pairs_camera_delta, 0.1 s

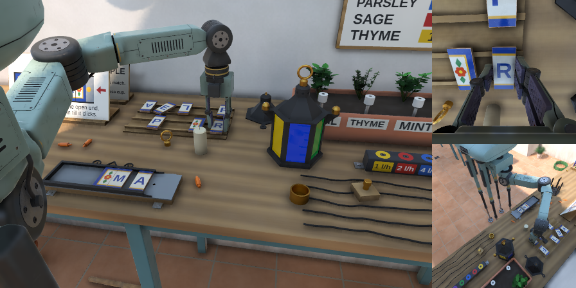R 7 -64 911, 3 83 55, 98 10 -20, 34. Base. Camera 482, -3 -83 -55

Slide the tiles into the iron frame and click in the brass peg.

position x=+0 y=-6 z=-4 rotation rx=+0.1 ry=+0.0 rz=+0.0 grip=-10 | base forward=+0 left=+0 turn_left=+0.0
